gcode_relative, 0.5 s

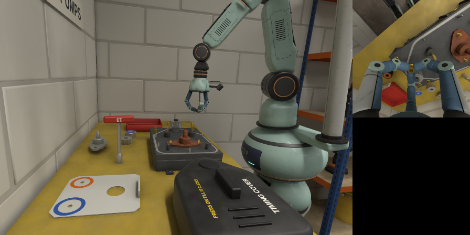R 295 -95 1010, 0 1 -100, 89 45 1, 11, tips 0 -13 133, 12 7 133, -13 7 133. Base. Camera 555 743 1161, -19 -96 -21, -98 18 5

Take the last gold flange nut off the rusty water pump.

G91 G1 X-3.2 Y-14.9 Z-88.7 A0.1 B-0.2 C3.3 S0.0
